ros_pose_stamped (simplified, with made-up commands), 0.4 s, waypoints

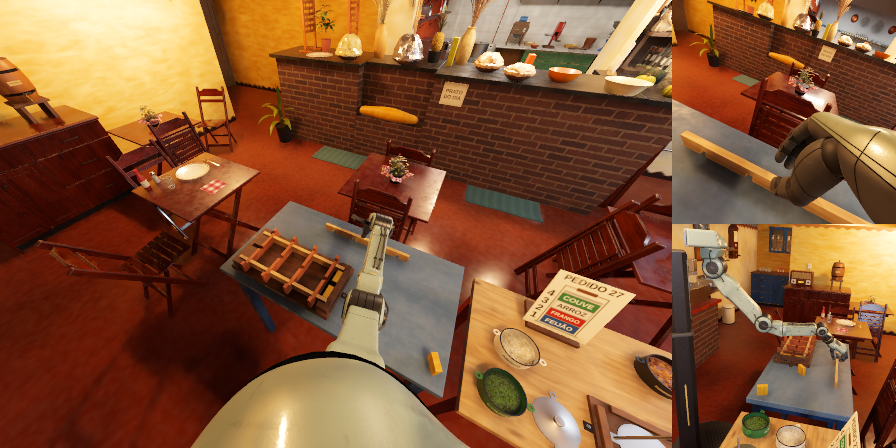R 801 -235 89, 17 26 -95, 83 -56 0, 22, tips 19 36 149, 30 77 150, 9 77 150, -14 48 80. Base. Head -7 46. Camera 110 -11 887, 69 -8 -72, -12 -99 0
pose: {position: {x: 0.8014, y: -0.2353, z: 0.0892}, orientation: {x: -0.873, y: -0.462, z: -0.139, w: 0.076}}
gripper: {position: 0.0219}
thumb: {thumb_x: 0.0193, thumb_y: 0.0360, thumb_z: 0.1486}
index: {index_x: 0.0303, index_y: 0.0767, index_z: 0.1499}
middle: {middle_x: 0.0087, middle_y: 0.0773, middle_z: 0.1499}
ring: {ring_x: -0.0136, ring_y: 0.0482, ring_z: 0.0796}
base: {forward: 0.0000, left: 0.0000, turn_left: 0.000}
head: {pan: -0.122, tilt: 0.803}

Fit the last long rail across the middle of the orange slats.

pose: {position: {x: 0.8022, y: -0.2423, z: 0.0746}, orientation: {x: -0.879, y: -0.451, z: -0.138, w: 0.071}}
gripper: {position: 0.0218}
thumb: {thumb_x: 0.0195, thumb_y: 0.0363, thumb_z: 0.1478}
index: {index_x: 0.0303, index_y: 0.0772, index_z: 0.1500}
middle: {middle_x: 0.0087, middle_y: 0.0772, middle_z: 0.1499}
ring: {ring_x: -0.0136, ring_y: 0.0483, ring_z: 0.0793}
head: {pan: -0.109, tilt: 0.807}
